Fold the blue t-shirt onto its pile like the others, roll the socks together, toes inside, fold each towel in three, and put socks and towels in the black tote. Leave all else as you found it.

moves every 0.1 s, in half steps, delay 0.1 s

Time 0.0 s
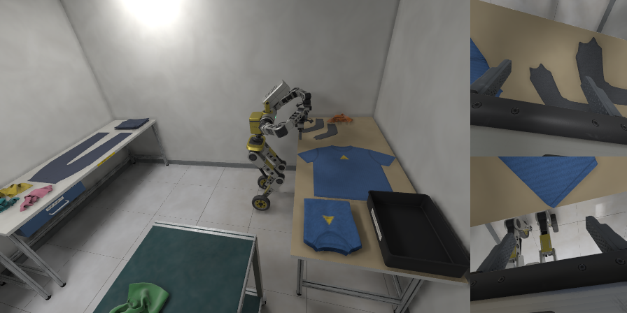C532 R610731667500600500473500404110e560688616 L641727738500600500527500596110e634683809

hold
R497488476498506499500
R493470437494516495500
R490460413493524492500
R486458406493526492500
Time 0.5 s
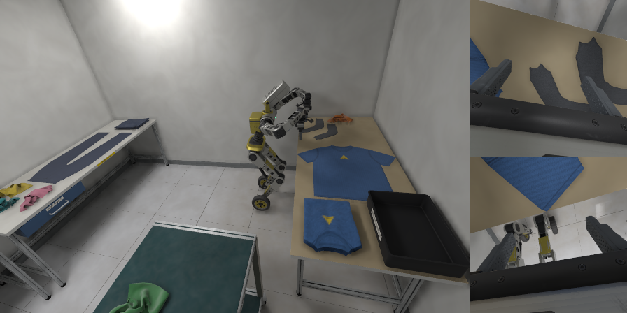C532 R609727658502600497465498406110e556689615 L642727738500600500527500596110e634683809

R488456405491526492500
R488456407492526494500
R488456407492526494500e461502495
R488456405491524492500
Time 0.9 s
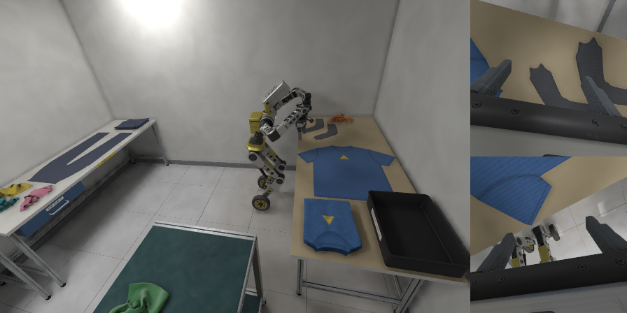C532 R607718638507599492448497415110e546692612 L641727738500600500527500596110e634683809

R488456407491524492500
R488458407491526492500e471490502
R488456405491526492500e471476507
R488454405491526492500e475476508
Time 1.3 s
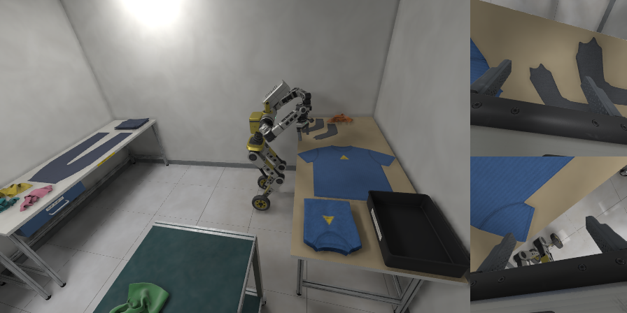C532 R604709618511598485432496426110e539691611 L642727738500600500527500596110e634683809

R488456407491524492500e485478507
R488456407491524492500e492480507
R488456405491526492500e500480506
R488456405489526493500
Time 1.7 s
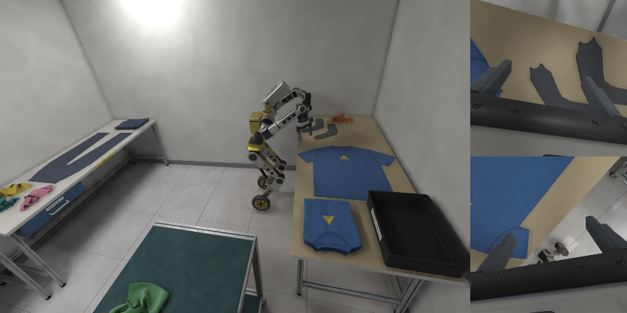C532 R601699598513597478420497440110e535687613 L641727738500600500527500596110e634683809

R488454405489526493500
R488454407489526493500
R488454407491524492500
R488456405491524492500
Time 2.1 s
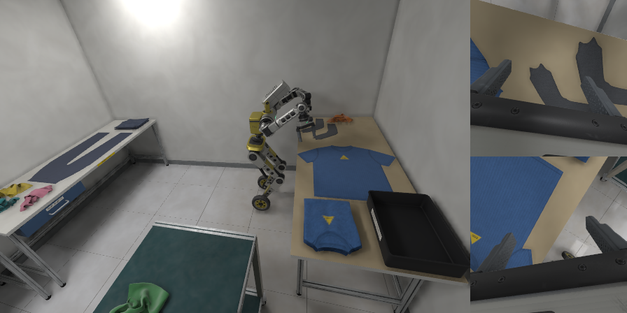C532 R599689578513594470410499457110e537682614 L641727738500600500527500596110e634683809

R491466430492518494500
R498484467493510498500
hold
R502500499498500501500
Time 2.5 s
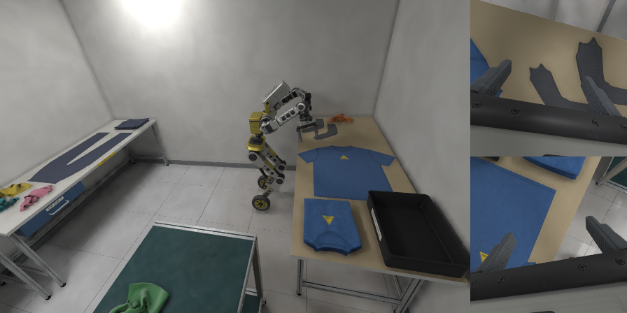C532 R597684566512593465405500467110e543677617 L641727738500600500527500596110e634683809

R502500501
hold
R509512522502504499500
R522532558508512500500
R531546580513518500500e491516492
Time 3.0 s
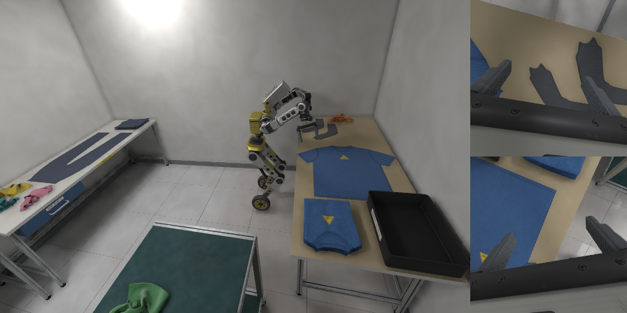C532 R598685568512593465405500468110e542678617 L641727738500600500527500596110e634683809

R533550586515520502500e496512495
R531552587515522502500
R531552587515522500500
R533550588515520500500
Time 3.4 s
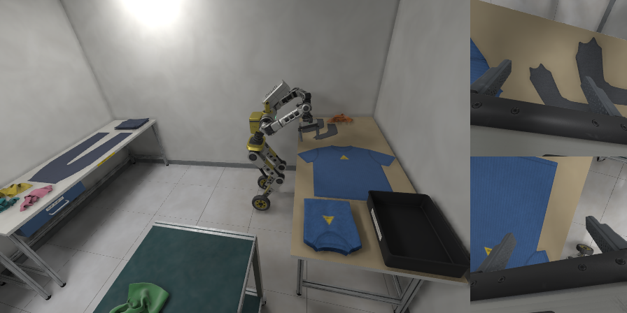C532 R604695586507596472402502482110e541681615 L641727738500600500527500596110e634683809

R533550588515520500500
R533550588515520500500
R533550588515520500500e518498503
R533550588515520500500e520494504
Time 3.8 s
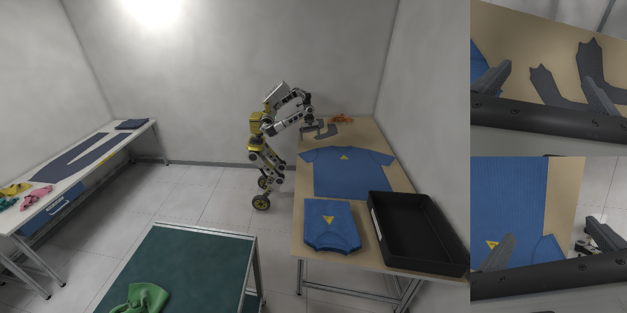C532 R611706604503598481400503498110e544683614 L641727738500600500527500596110e634683809

R533550588515520500500
R533550588515520500500
R533550588515520500500
R534550590515520500500
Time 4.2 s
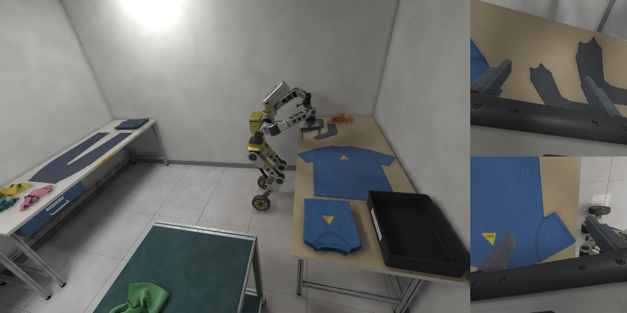C532 R618717623501600490401502513110e549683615 L641727738500600500527500596110e634683809

R533550588515520500500e537494512
R524536566511514501500
R511516530506506500500
hold
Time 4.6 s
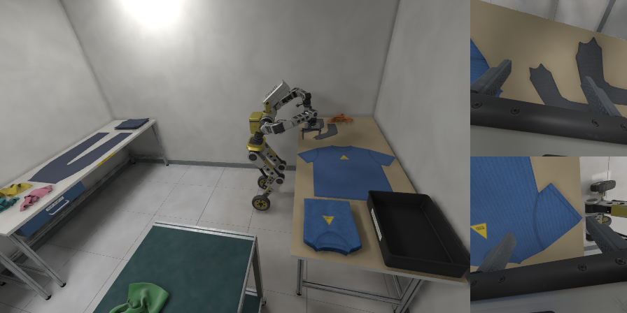C532 R624727641500600499404500526110e557682617 L642727738500600500527500596110e634683809

hold
hold
B500500498
B500500493
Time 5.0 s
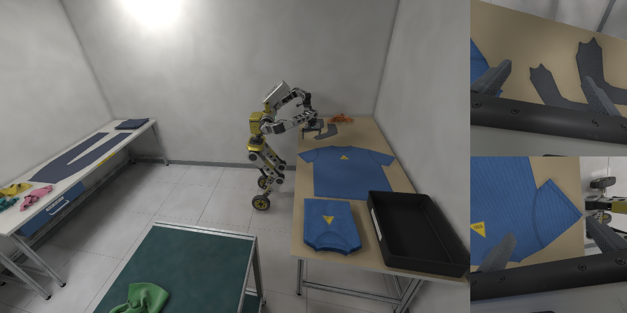C532 R624727641500600500404500527110e557682617 L641727738500600500527500596110e634683809

B500500486
B500500478
B500500471
L499500498 B500500465
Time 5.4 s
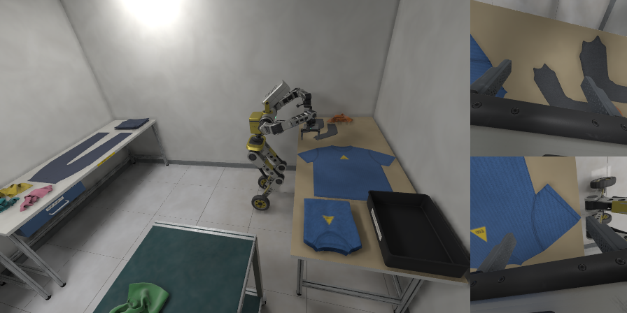C532 R620727638500600500405500531110e552682617 L641727734500600500531500595110e637683805

B500500458
R499500498 B500500452
B500500446
R498500499500502500500 B500500441
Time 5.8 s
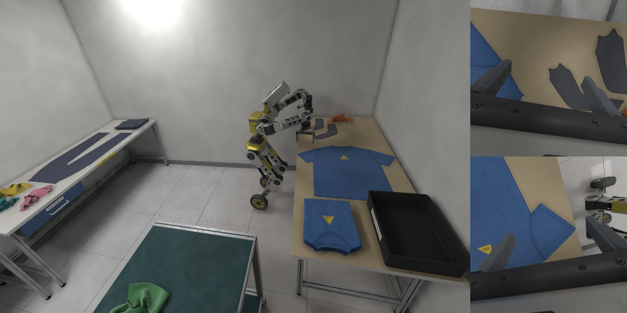C532 R607727629500600500409500542110e537682616 L640727722500600500542500591110e644683793

R498500501 B500500436
B500500431
L499500498 B500500427
B500500423
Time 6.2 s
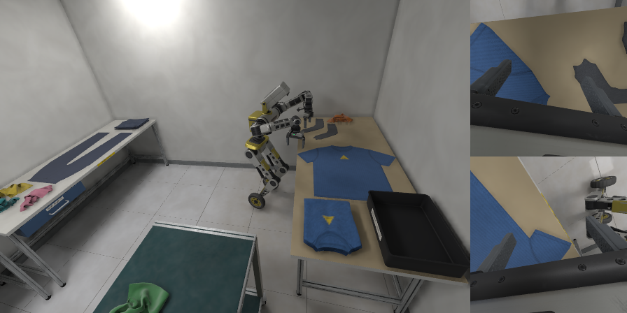C532 R585727618500600500419500559110e513682619 L635727703500600500559500581110e652683772

B500500421
B500500418
B500500417
B500500415
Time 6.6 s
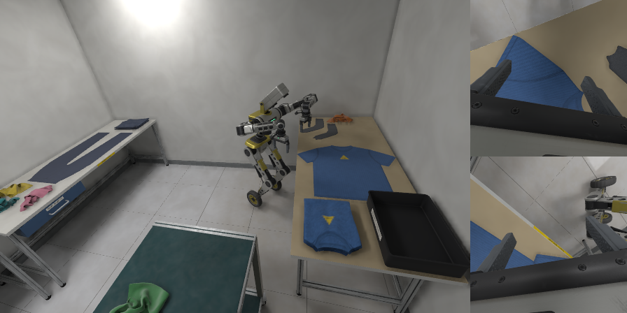C532 R555727611500600500436500576110e485682629 L623727682500600500576500565110e657683745

B500500415
B500500415
B500500416
B500500418
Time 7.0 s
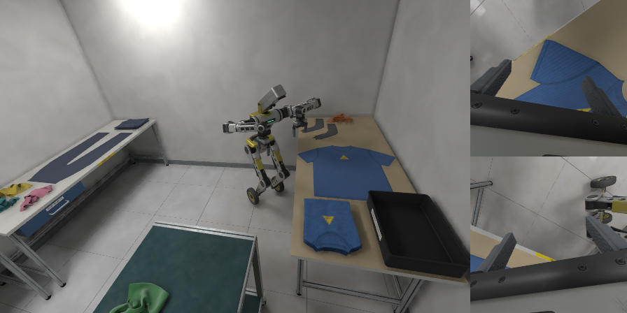C532 R522727612500600500457500590110e459682647 L606727663500600500590500543110e654683715

B500500420
B500500422
B500500425
B500500429
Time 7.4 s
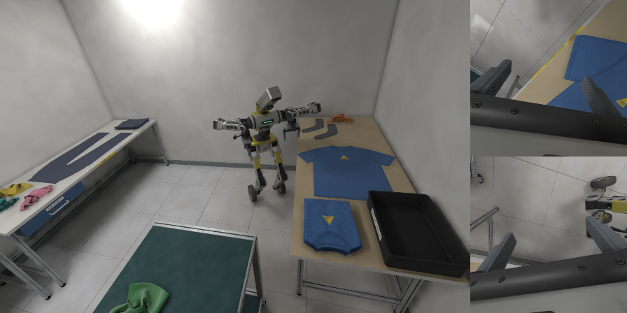C532 R491727620500600500480500598110e439682669 L585727650500600500598500520110e645683688

B500500433
B500500438
B500500443
B500500449
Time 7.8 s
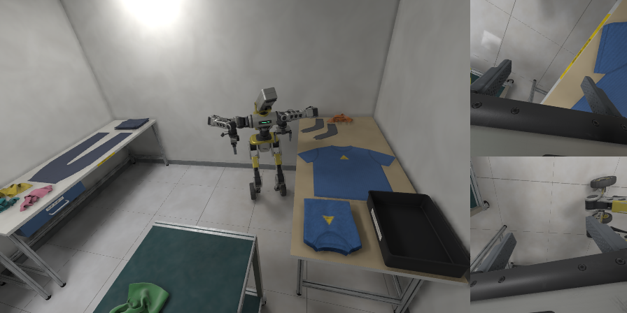C532 R468727633500600500500500600110e427682691 L566727643500600500600500500110e632683668

B500500455
L502500499 B500500461
B500500467
R502500499 B500500475
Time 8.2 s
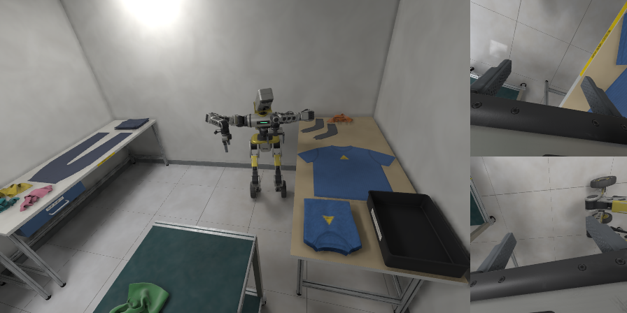C532 R454727644500600500514500599110e421682708 L552727640500600500599500486110e621683656

B500500482
R501500498 L502500501 B500500489
R501500498
hold
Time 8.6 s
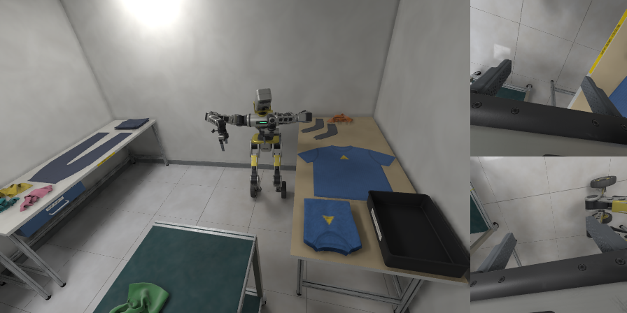C532 R448727649500600500520500598110e419682715 L546727640500600500598500480110e616683652

hold
hold
hold
B503500500
B510500500
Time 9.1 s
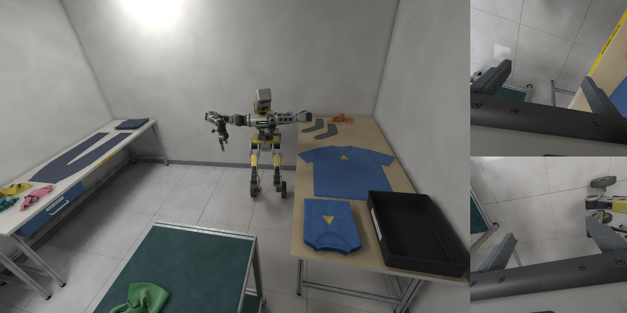C532 R448727649500600500520500598110e419682715 L546727640500600500598500480110e616683652

B519500500
B529500500
B539500500
B547500500
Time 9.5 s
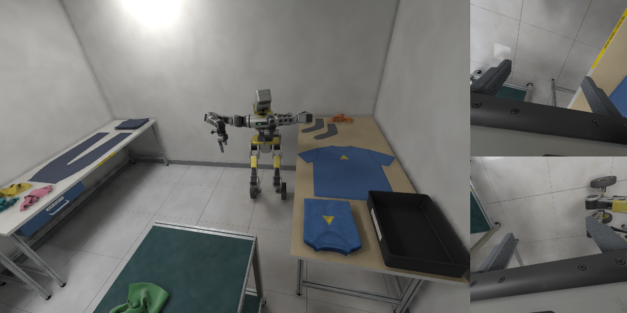C532 R447727642500600500520500598110e418682707 L545727633500600500598500480110e615683645

B554500500
B559500500
B564500500
B567500500
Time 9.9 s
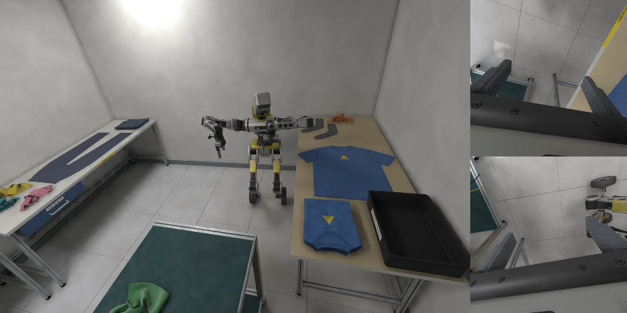C532 R442727620500600500520500598110e413682685 L540727610500600500598500480110e610683623

B569500500
B569500500
B568500500
B565500500
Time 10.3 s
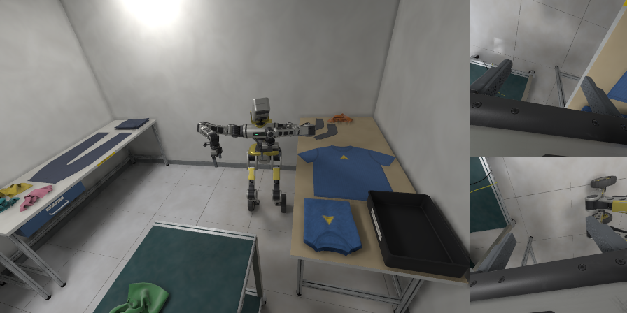C532 R437727591500600500520500598110e408682656 L535727581500600500598500480110e605683594

B561500500
B556500500
B550500500
B542500500
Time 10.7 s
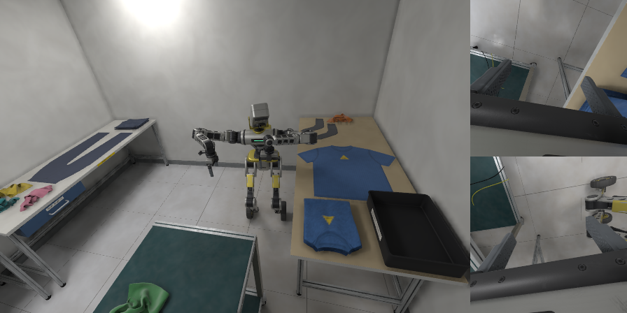C532 R431727564500600500520500598110e402682630 L529727555500600500598500480110e599683567

B534500500
B525500500
B515500500
hold
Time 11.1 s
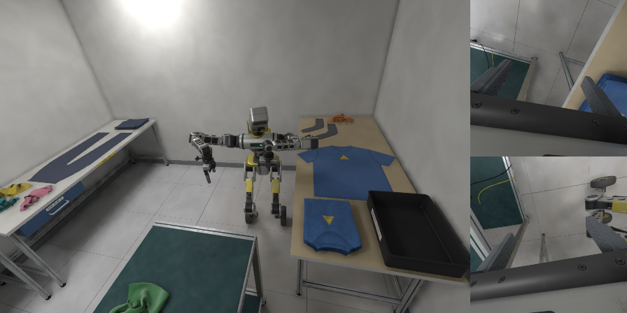C532 R428727549500600500520500598110e399682615 L526727540500600500598500480110e596683552

B500500504
B499500510
B500500518
B501500525
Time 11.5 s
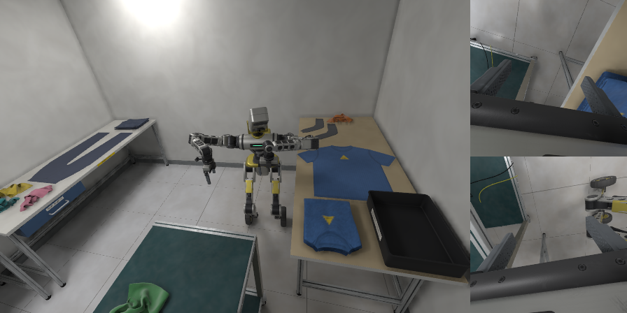C532 R429727547500600500519500598110e399682612 L527727539500600500598500482110e597683552

R502500499 B501500532
L502500499 B501500539
B500500545
B500500551
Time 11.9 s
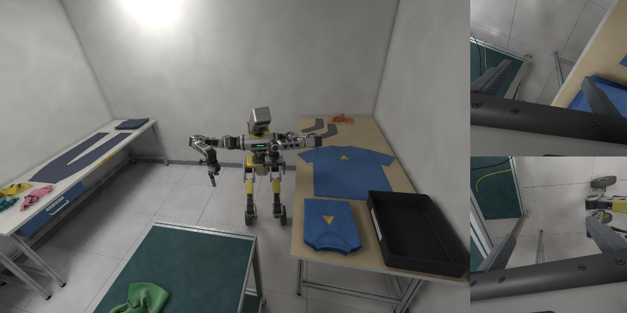C532 R438727539500600500510500600110e403682601 L537727540500600500600500491110e605683559

B500500556
R501500498 B500500562
B500500566
L501500502 B500500571
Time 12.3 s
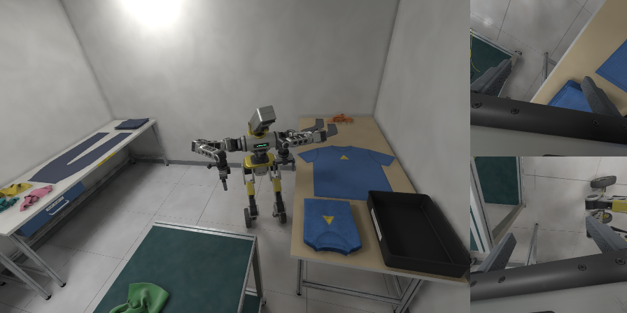C532 R456727526500600500493500600110e411682581 L553727544500600500600500507110e617683575

B500500574
B500500578
L502500499 B500500580
B500500582
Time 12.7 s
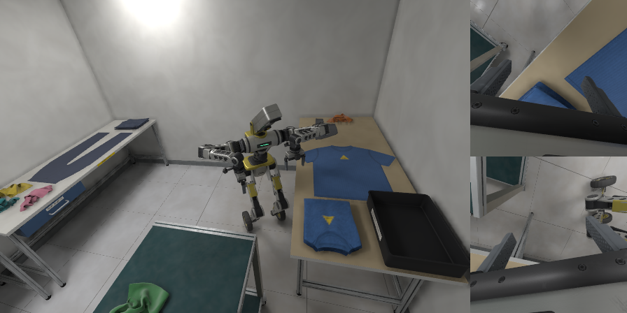C532 R483727515500600500471500596110e426682559 L573727553500600500596500529110e629683598

B500500584
B500500585
B500500585
B500500584
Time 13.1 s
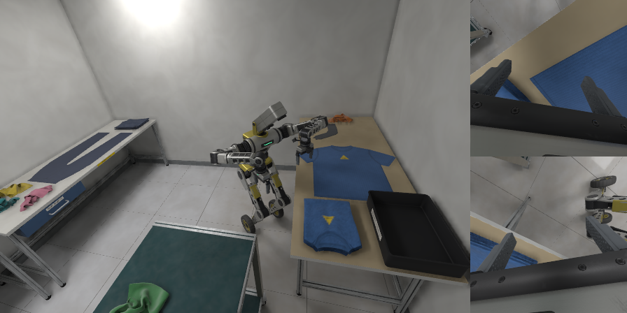C532 R515727509500600500448500586110e449682538 L593727569500600500585500552110e636683626

B500500583
B500500582
B500500580
B500500577
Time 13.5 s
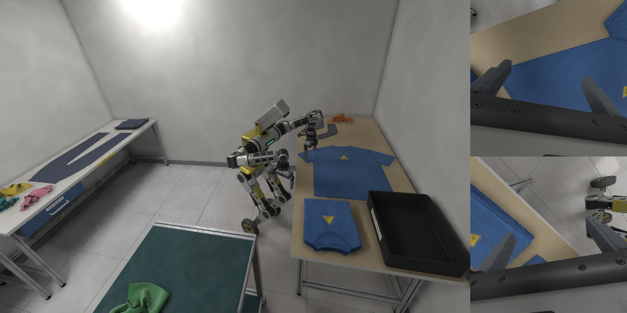C532 R548727512500600500429500570110e477682523 L608727590500600500570500572110e636683655

B500500573
B500500570
B500500565
B500500560
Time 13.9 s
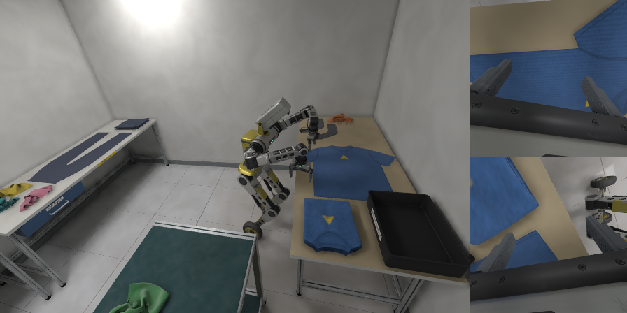C532 R575727521500600500415500552110e504682516 L617727611500600500552500586110e629683681

B500500555
B500500549
R498500501 L499500498 B500500543
B500500537
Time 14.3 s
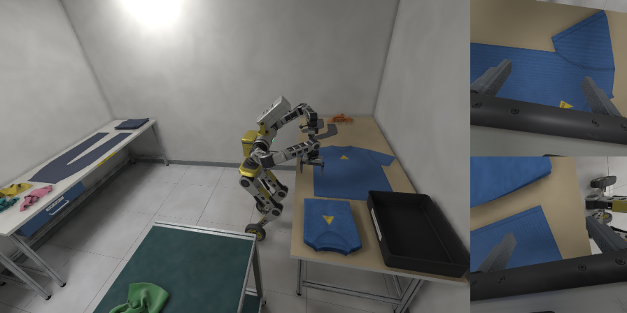C532 R594727532500600500407500537110e525682515 L621727627500600500537500593110e621683698

B500500530
R499500498 B500500523
B500500516
L499500498 B500500509
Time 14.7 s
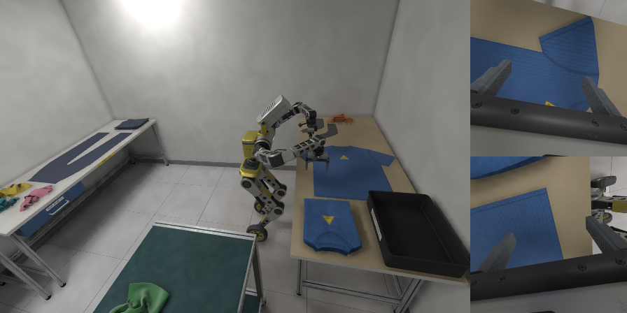C532 R604727540500600500404500528110e536682516 L621727637500600500528500596110e615683707

hold
hold
hold
hold
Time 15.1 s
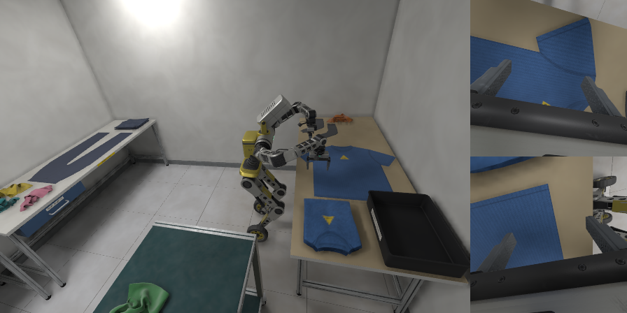C532 R605727541500600500404500527110e538682516 L621727638500600500526500596110e614683709

R507512496500500500460 L517512514500486500460
R514524491500500500460 L531524526500472500460
R518528490500500500460 L539528532500464500460
R518528490500500500476 L538528530500464500472
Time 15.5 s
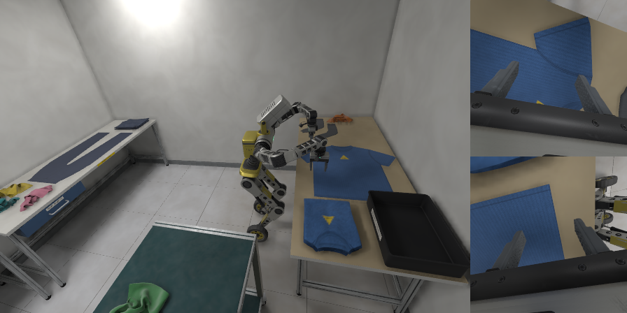C532 R607729540500600500404500527070e539683516 L624729641500600500517500599074e613685711

R518528490 L537528531500466500500
R518528490 L538528530500466500500
R515528489 L538528530500466500500
R515528489 L537528531500466500500
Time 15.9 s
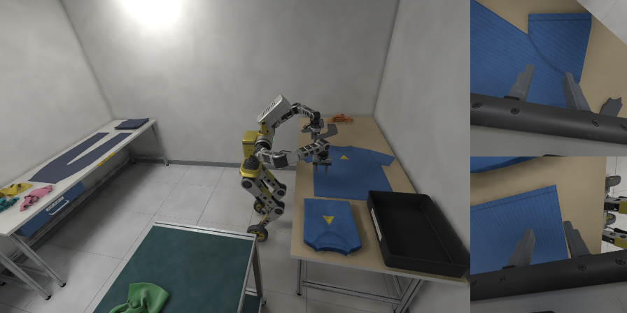C532 R610735538500600500404500527046e542685517 L632735647500600500490500600046e613689716

R518528490 L537528531499466498500
R518526490 L538526530499464498500
R516528491 L538528530500464500500e496506514
R518528490 L538528530500466500500
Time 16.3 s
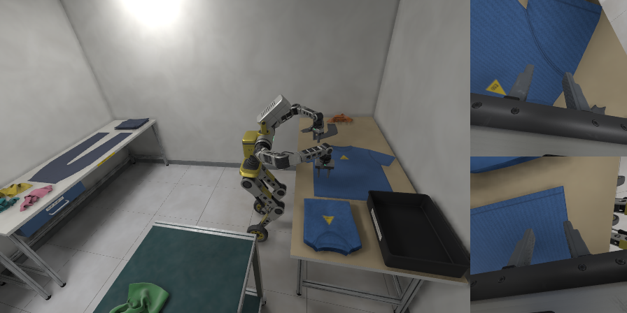C532 R614741536500600500404500527046e544687517 L641741654500600500465500594046e612692720

R518528490 L537526531500466500500
R517526488 L537528531500466500500
R515528489 L538528530500466500500
R516528491 L538528530500466500500
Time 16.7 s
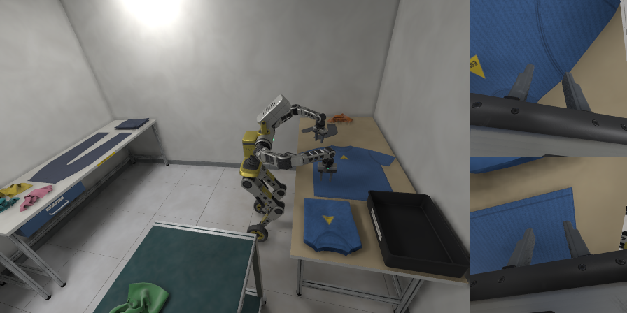C532 R618747534500600500404500527046e548689517 L649747661500600500442500581046e612694723

R516528491 L537526531502466499500
R518526490 L537528531502466499500
R517528488 L538528530499466498500
R518528490 L538528530499466498500
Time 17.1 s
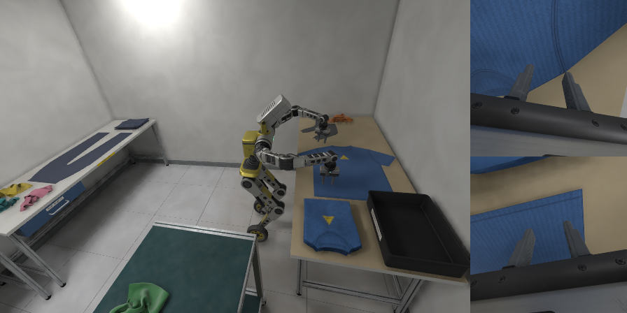C532 R621753532500600500404500527046e551691518 L657753667500600500423499564046e612697723

R516528491 L537528531500466500500
R516528491 L537528531500466500500
R517526488e517506509 L537528531500464500500
R516524491 L536526529499468498500
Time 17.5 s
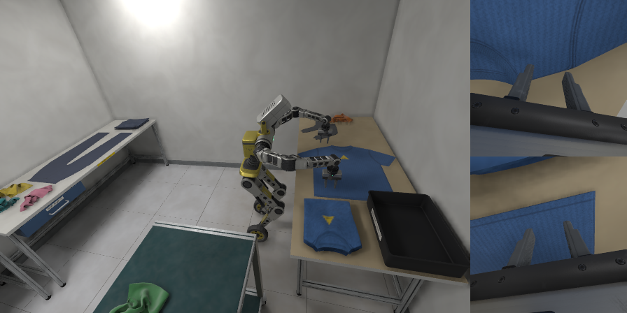C532 R625760529500600500404500527046e554694519 L665760674500600500409500542046e613700723

R511514495 L522516518499480498500
hold
hold
R500500500
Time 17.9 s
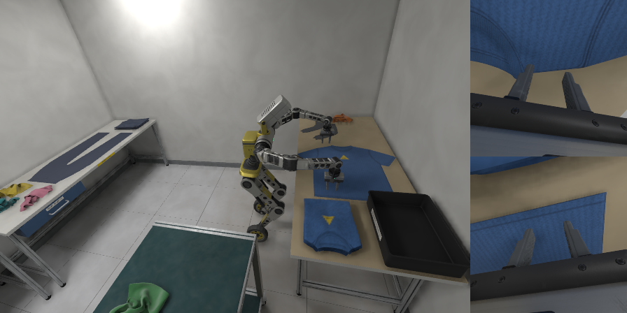C532 R627763528500600500404500527046e557695521 L670763678500600500404500527046e613702723

R500504500 L500504500
R499522498 L501522498
R499544496 L501544498e505512494
R501556496 L501554498e505514494
